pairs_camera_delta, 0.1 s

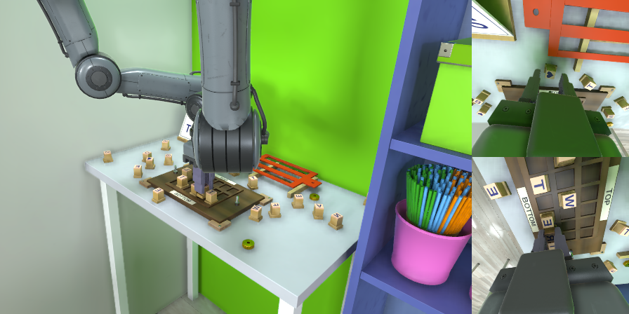R -81 73 929, -4 91 40, 68 -27 68, 19. L -4 7 1092, -4 92 40, 65 33 -68, 40. Base. Camera 495, 4 -92 -40

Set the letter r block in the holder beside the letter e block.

R: position x=+1 y=+3 z=+1 grip=-19 | L: position x=+0 y=+8 z=+4 rotation rx=-0.1 ry=+0.0 rz=+0.1 | base forward=+0 left=+0 turn_left=+0.0
